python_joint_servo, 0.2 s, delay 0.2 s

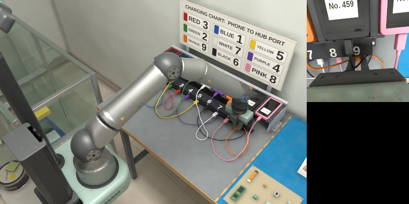R joints 14 54 -13 79 17 44 -34, 635 -235 850, 9 -1 -100, 0 -100 1, 15. Torso joints 534. Base. Camera -172 -628 1879, 45 54 -71, 72 -69 -7
arm.servo_j([0.245, 0.936, -0.228, 1.376, 0.304, 0.773, -0.587])
arm.gripper.move(0.015)
torso.move(0.534)
base.move(0.000, 0.000, 0.000)

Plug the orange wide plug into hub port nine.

arm.servo_j([0.244, 0.940, -0.231, 1.370, 0.301, 0.784, -0.583])
arm.gripper.move(0.030)
